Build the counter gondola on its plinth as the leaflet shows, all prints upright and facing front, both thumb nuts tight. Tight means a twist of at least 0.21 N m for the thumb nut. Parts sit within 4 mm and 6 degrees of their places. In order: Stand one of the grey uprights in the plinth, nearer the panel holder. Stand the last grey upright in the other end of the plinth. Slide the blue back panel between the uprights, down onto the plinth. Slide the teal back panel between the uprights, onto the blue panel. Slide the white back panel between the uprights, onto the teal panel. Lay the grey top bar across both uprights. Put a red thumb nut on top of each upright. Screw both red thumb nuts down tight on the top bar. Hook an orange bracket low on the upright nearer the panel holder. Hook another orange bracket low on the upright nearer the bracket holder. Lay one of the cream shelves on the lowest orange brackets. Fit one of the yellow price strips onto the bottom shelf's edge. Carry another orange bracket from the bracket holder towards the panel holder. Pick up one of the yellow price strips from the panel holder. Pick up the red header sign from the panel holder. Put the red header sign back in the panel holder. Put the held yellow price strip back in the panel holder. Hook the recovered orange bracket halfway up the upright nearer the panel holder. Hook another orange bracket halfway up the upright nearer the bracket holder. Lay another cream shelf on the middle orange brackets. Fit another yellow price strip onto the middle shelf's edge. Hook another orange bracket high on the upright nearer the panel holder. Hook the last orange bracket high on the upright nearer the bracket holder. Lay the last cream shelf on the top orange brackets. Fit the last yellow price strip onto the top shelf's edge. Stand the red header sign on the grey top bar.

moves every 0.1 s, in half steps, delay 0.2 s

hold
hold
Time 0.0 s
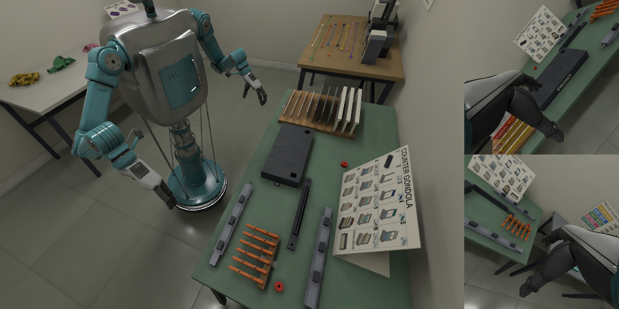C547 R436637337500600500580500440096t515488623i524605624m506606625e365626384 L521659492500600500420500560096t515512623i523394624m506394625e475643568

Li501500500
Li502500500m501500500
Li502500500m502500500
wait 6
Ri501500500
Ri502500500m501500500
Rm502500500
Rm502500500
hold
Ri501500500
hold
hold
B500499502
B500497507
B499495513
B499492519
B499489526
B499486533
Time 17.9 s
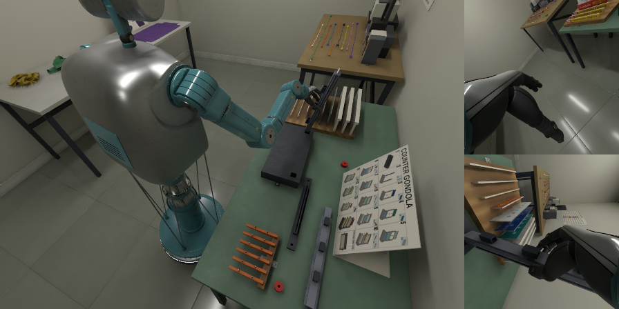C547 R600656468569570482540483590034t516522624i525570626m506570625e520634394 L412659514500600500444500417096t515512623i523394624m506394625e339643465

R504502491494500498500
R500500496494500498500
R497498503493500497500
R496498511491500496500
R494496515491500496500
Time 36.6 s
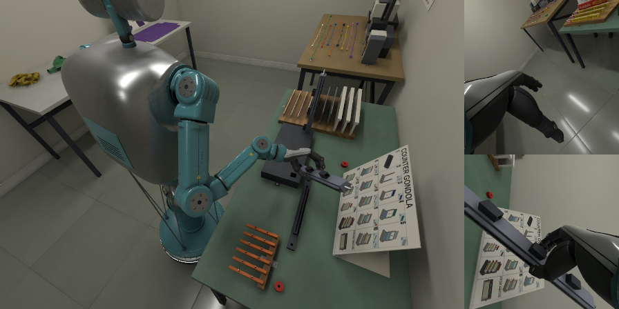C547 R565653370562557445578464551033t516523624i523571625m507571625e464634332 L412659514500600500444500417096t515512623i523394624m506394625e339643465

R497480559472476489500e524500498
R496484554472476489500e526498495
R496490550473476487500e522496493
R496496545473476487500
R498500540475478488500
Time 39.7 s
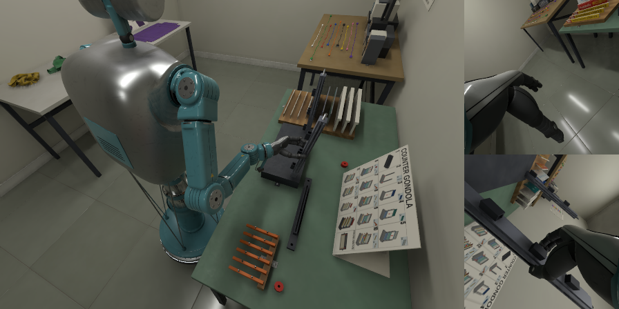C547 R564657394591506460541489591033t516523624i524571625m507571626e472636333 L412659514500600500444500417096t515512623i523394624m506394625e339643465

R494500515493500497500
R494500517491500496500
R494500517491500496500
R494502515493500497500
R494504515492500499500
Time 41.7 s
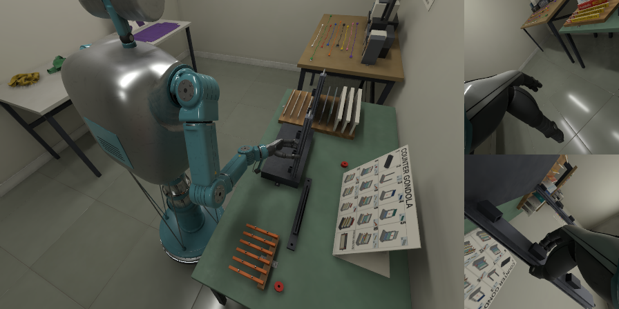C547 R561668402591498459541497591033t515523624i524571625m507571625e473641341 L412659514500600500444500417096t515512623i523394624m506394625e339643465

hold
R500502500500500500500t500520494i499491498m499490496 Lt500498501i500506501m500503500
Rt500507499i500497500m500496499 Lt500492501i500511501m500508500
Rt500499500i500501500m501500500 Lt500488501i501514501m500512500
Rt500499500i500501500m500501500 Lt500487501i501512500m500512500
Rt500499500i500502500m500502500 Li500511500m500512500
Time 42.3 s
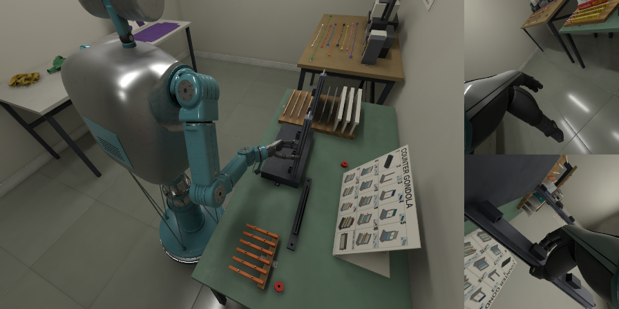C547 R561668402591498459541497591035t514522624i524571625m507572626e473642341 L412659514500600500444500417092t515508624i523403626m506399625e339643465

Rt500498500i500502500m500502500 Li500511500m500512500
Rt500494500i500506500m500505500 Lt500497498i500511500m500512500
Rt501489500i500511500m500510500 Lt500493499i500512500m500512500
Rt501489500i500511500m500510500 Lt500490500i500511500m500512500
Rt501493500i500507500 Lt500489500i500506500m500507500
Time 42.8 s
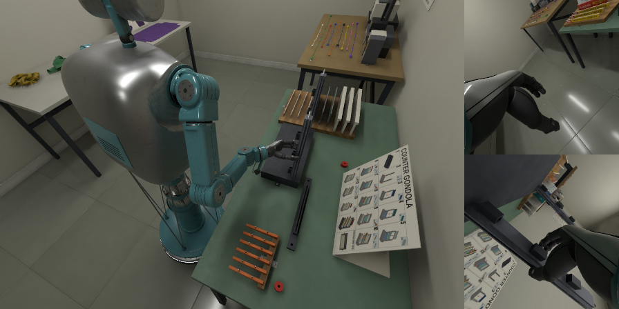C547 R561668402591498459541497591048t514515624i524579625m507578626e473642341 L412659514500600500444500417057t515494624i524424626m506420625e339643465

Lt500489500i500503500m500505500
Lt500489500m501503500
Lt500498499i500503499m500503499
Lt501491498i499507498m500507498
Lt500497500i500499500m500501500
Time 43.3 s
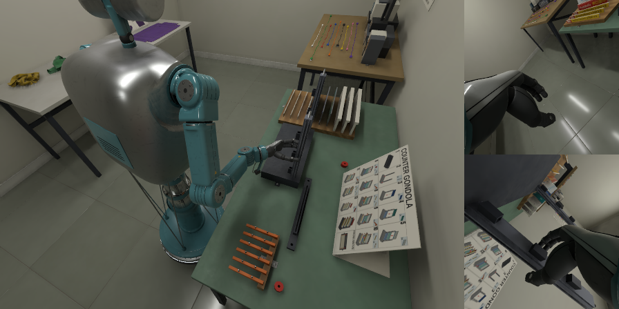C547 R561668402591498459541497591062t515508625i524585625m507585626e473642341 L412659514500600500444500417034t515479625i524430626m506429625e339643465

Lt500492499i500502500m500502500
R497500501 Lt499502501i500496501m500497501
R490500505 L496496505501502498500t499501501
R477500510 L489490511504506495500
R456502520 L481482523508512490500
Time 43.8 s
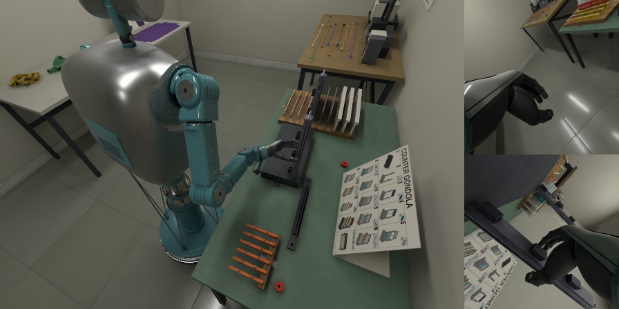C547 R561668402591498459541497591062t515508625i524585625m507585626e473642341 L412659514500600500443500418027t515474624i524432625m506432625e339643465

R440502528 L473474532512518485500
R434500537502496505500 L466468538515522484500
R437500542504492512500e473500505 L462464543515524482500
R442502551506488519500e495496496 L461462547516524480500
R446502557508484524500e503498497 L461460547517524479500
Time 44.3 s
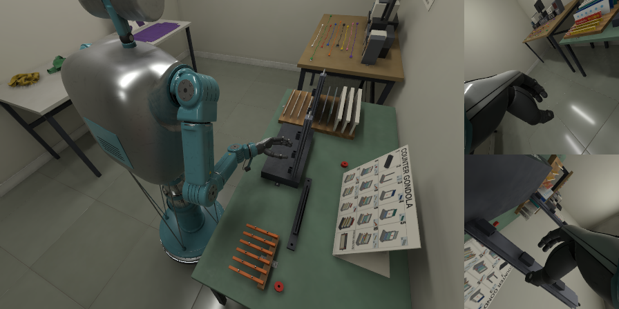C547 R547668409592501461539497592062t515508625i524585625m507585626e465643343 L406653522512599509433514428030t515475625i523430625m506431625e325634464

R453502561510482530500e499502504 L461462547517524479500
R458504565510480530500 L461464547516524480500
R465504570510480530500 L464466544515522482500e480474503
R469504570510480530500 L467468541513520483500e492488505
R476504570510482530500 L475472533512518485500
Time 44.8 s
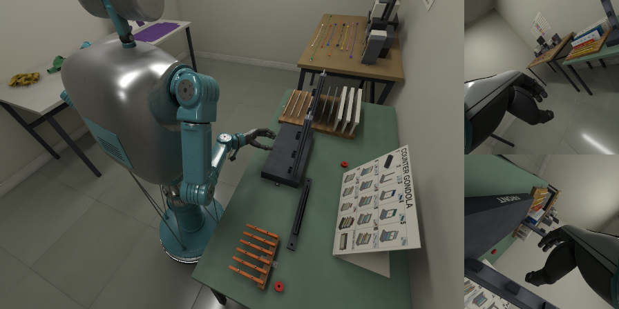C547 R533670425594526476525498597062t515508625i524585625m507585626e465644345 L395642535532593519423537448030t515475625i523430625m506430625e314623463

R479506571510482530500 L479478526511514489500
R481506572510480530500 L487486517507510492500
R481506572508480529500 L492492510502506494500
R481506568508482529500 L497498503501502498500
R481506561509484527500 L499500502
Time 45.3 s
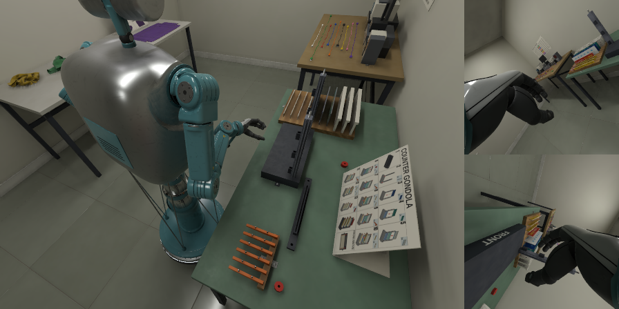C547 R526672445585552495509495599062t515508625i524585625m507585626e471648354 L390636542545587522422550462030t515475625i523430625m506430625e315623464

R483504549507486522500
R488504538506488517500
R492502527505492510500
R496502516502496507500
R497500507
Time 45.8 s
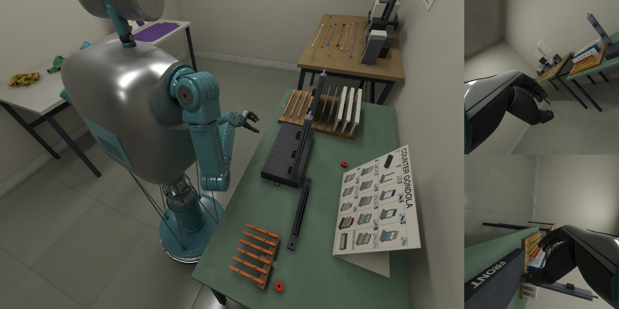C547 R521674460573568509497489599062t515508625i524585625m507585626e479650360 L390636542545587522422550462030t515475625i523430625m506430625e315623465

hold
R500500500502500501500
hold
hold
hold
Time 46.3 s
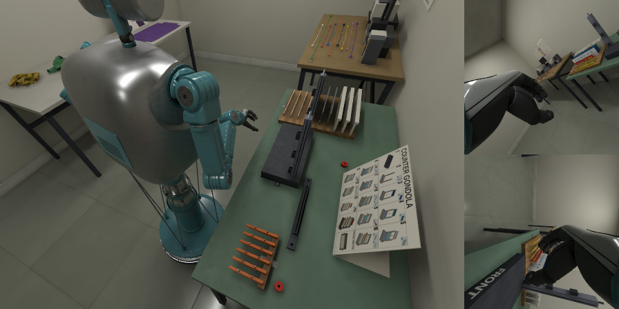C547 R521674461571569510497489599062t515508625i524585625m507585626e479650361 L390636542545587522422550462030t515475625i523430625m506431625e315623465

B502502498
B505505494
B509509489
B512513485
B516516481
B519519477
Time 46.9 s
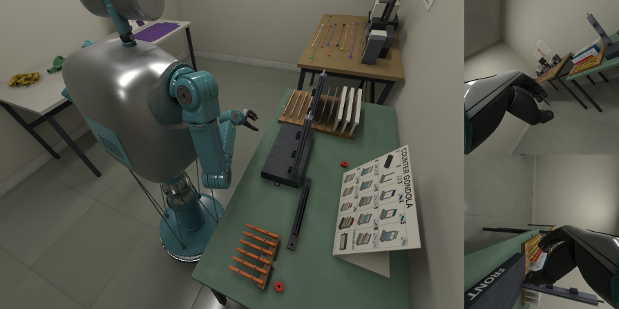C547 R522675462571570508500488599062t515508625i524585625m507585626e477650364 L393636548546587520421550465030t515475625i523430625m506431625e316623473

B522522473
B526526469
B529529465
B532531461
B535533458
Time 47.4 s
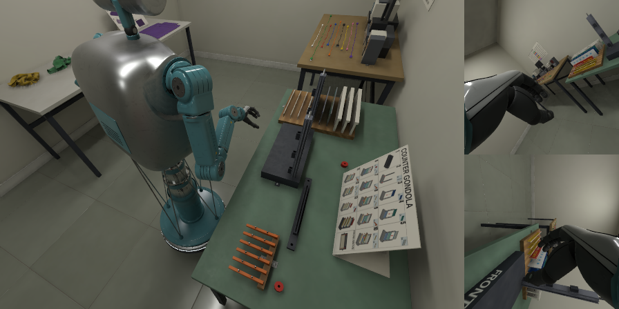C547 R524674468572569501509488599062t515508625i524585625m507585626e469650376 L404636565547587516418550473030t515475625i523430625m506431625e321623502

B538536456
B540539453
B542541450
B544542447
B546543445
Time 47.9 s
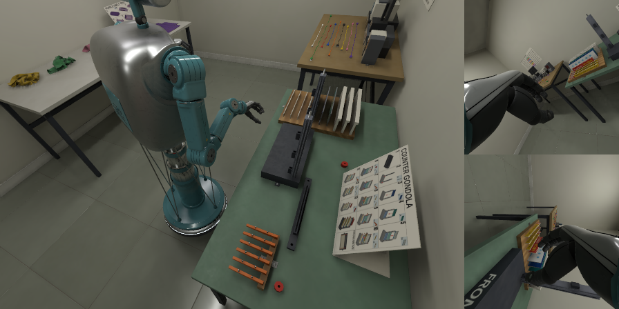C547 R530674477571569489526488596062t515508625i524585625m507585626e459650397 L429636594549587507414550487030t515475625i523430625m506431625e336623547

B548545443
B550547441
B551548440
B552548440
B552549439
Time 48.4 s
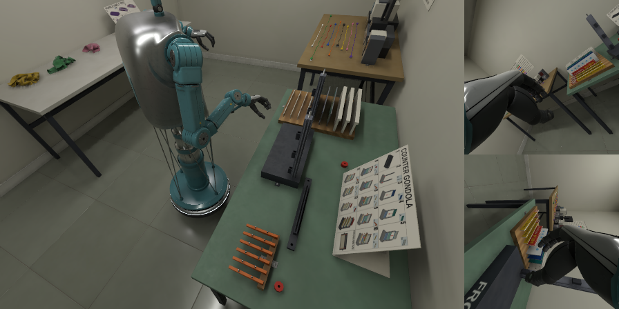C547 R539674487567569473547488588062t515508625i524585625m507585626e453650424 L466636623550587496414550506030t515475625i523430625m506431625e366623599

B553549438
B553549438
B553549438
B552549438
B551548439
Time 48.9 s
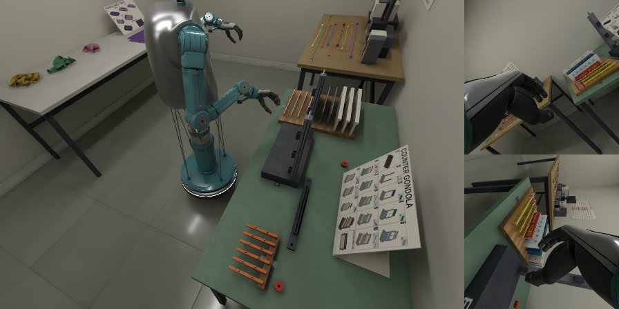C547 R552674495559569458566489574062t515508625i524585625m507585626e453650455 L514636645547587484418550527030t515475625i523430625m506430625e411623645

B550547441
B550547442
B548546443
B546544445
B544542448
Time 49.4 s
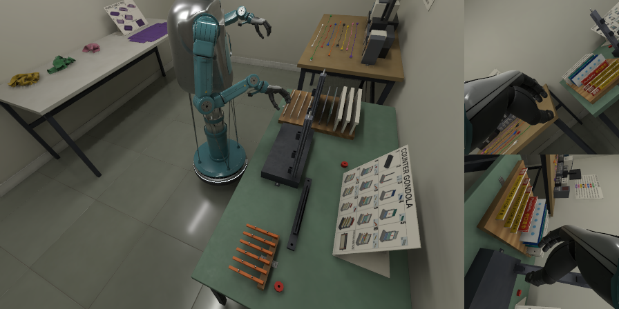C547 R566674500547570446582488556062t515508625i524585625m507585626e460650484 L563636655542587474426550545030t515475625i523430625m506430625e463623678

B542540451
B540537453
B537535456
B534533459
B531531462
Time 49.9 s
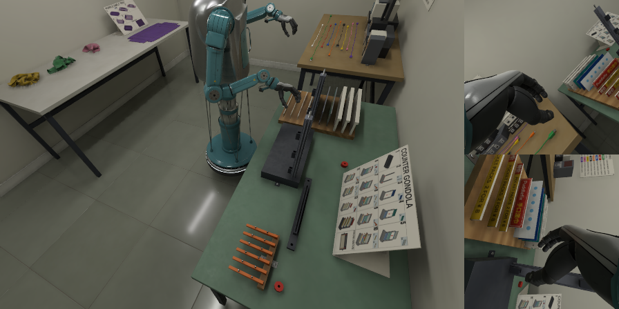C547 R579675502535570437592489538062t515508625i524585625m507585626e471650506 L609636653536587466437550560030t515475625i523430625m506430625e510623696

B528528466
B525525470
B522522473
B518519477
B515515482
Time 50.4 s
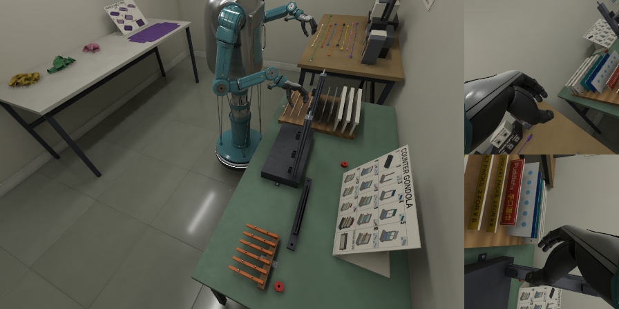C547 R586675501527569433596489527062t515508625i524585625m507585626e480650519 L634636648532587462445550567030t515475625i523430625m506430625e544623703

B512511486
B508508490
B504505494
hold
hold
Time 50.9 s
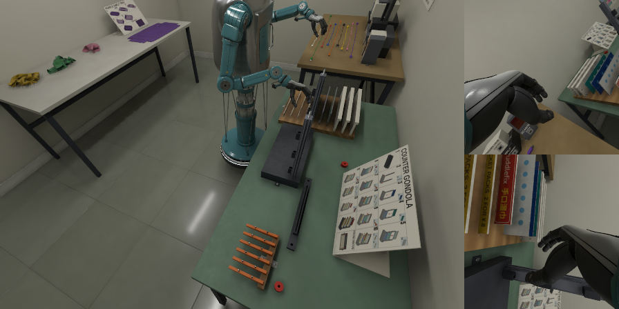C547 R590675501523570432597489521062t515508625i524585625m507585626e484650524 L646636644529587460449550570030t515475625i523430625m506430625e557623704

hold
L500500500
hold
hold
hold
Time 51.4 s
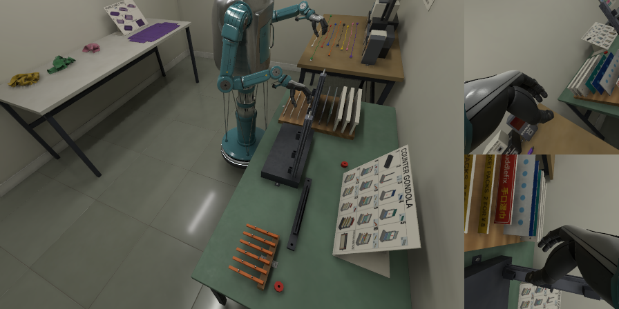C547 R590674501523569432597489521062t515508625i524585625m507585626e484650524 L646636644529587460449550570030t515475625i523430625m506430625e557623704

R501506498504500500500t500506500i500495500m500495500
R501512498510498497500t500512500i500490500m500490500
R500524496517494496500t500513500i500488500m500487500
R500536494526492495500t500511500i500488500m500487500
R503540493532492495500t500510500i500488500m500488500
R507538492534494496500t500509500i500495500m500494499
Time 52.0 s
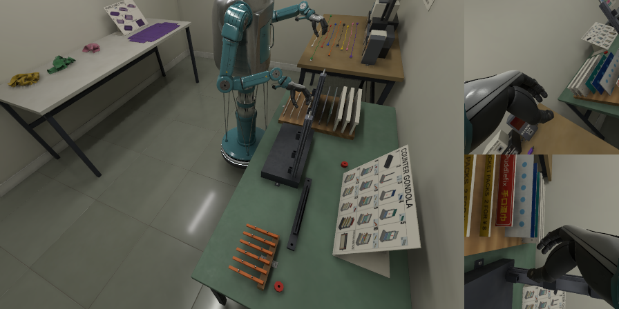C547 R590679501526575439596485522040t515520625i524575625m507574626e482648519 L646636644529587460449550570030t515475625i523430625m506431625e557623704

R515528493537496499500t500504500i500494500m500495499
R525512497538496502500i500499500m500499500
R534494500538500508500t500505498i499496499m499496499
R542480501536502512500t500502500i500498500m500499500
R549466506533506515500t500505499i499497499m500498499
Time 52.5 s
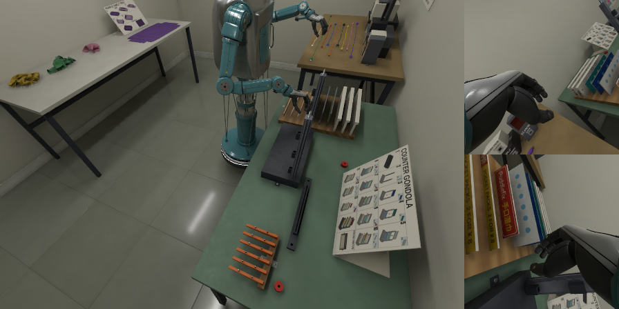C547 R594686500528590468595477520021t515528625i524565625m507564625e487646506 L646636644529587460449550570030t515475625i523430625m506430625e557623704

R556458511532508518500t501510498i499495499m500496499
R563450515529512520500t500499500i500501500m500501500
R569444520526516521500i501502501m500502501
R575444529524520520500
R578448536519524518500
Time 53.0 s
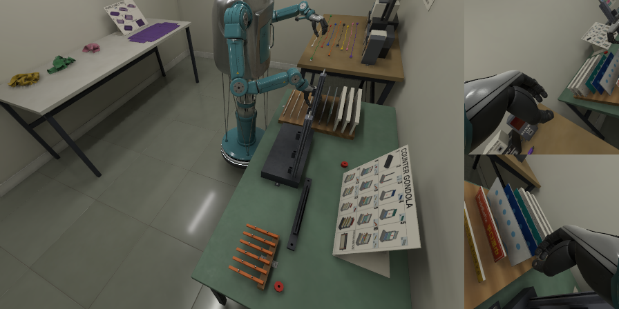C547 R610674505509600496599491505015t516533624i524563625m507562625e512645502 L646636644529587460449550570030t515475625i523430625m506430625e557623704

R577460544513528516500e608474524
R573474549506530511500e590466511
R562498551501530503500e562472506
R548520553496528494500e538486512
R537542555492526488500e518498520
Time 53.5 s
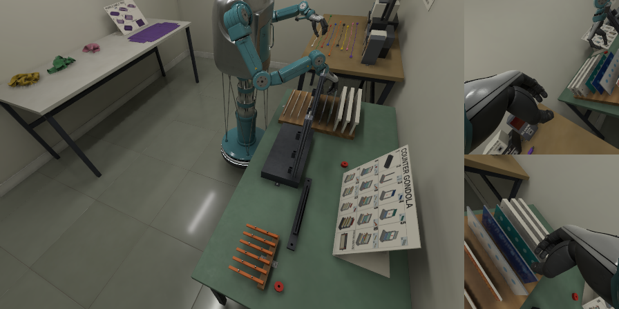C547 R627666516497600506598504482018t515530624i524563626m507563625e537638507 L646636644529587460449550570030t515475625i523430625m506431625e557623704

R529552554489524485500e509508533
R521550546489520485500e503514544
R515542538490514488500
R512528526493510491500
R505518515496506494500
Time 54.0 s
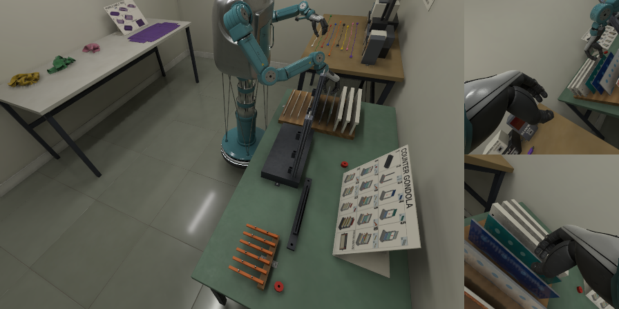C547 R636677529508600497592492461018t515530624i524563626m507563625e541639517 L646636644529587460449550570030t515475625i523430625m506430625e557623704

R502508507
hold
R500500500
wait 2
R501512498
R501528498
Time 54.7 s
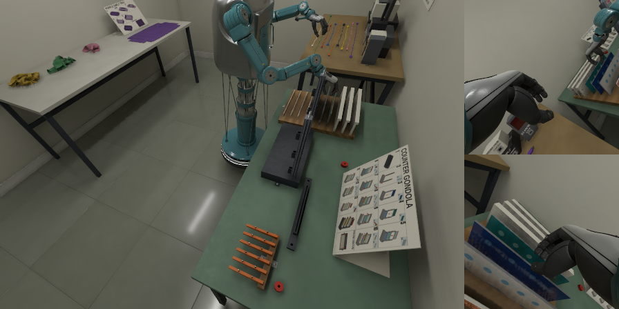C547 R637680532511599494590487458018t515530624i524563626m507563625e541640519 L646636644529587460449550570030t515475625i523430625m506431625e557623704

R501542498
R500548500502500501500
R500540500
R500526500
R500512500
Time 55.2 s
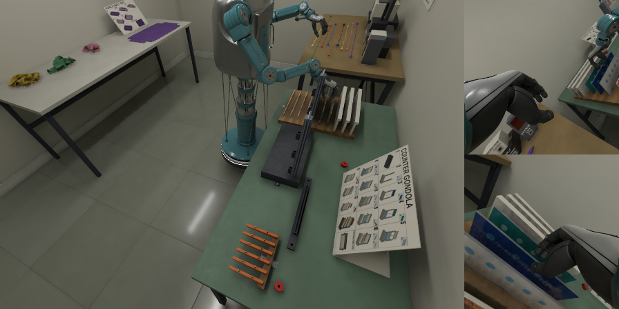C547 R637690532511599495590488458018t515530624i524563626m507563625e540641521 L646636644529587460449550570030t515475625i523430625m506430625e557623704

hold
hold
Rt500502500i500497500m500497500
Rt500504500i500494500m500495500
Rm500495500
Rt500504500i500494500m500495500
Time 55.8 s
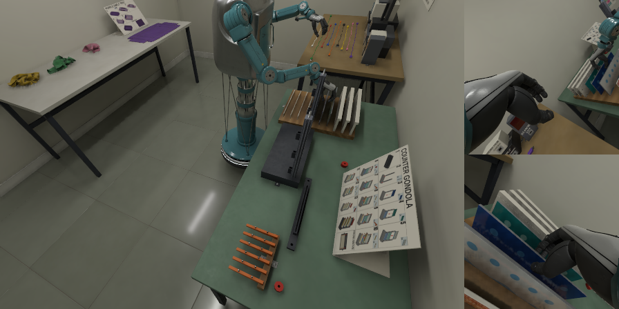C547 R637691532511599495590488458014t515532624i524561626m507561625e540641521 L646636644529587460449550570030t515475625i523430625m506430625e557623704

Rt500503501i500494500m500495500
Rt500503501i500494500m500495500
Rt500504500i499495500m500494500
Rt500502499i499498499m500499499
Rt500506497i499497498m500499498
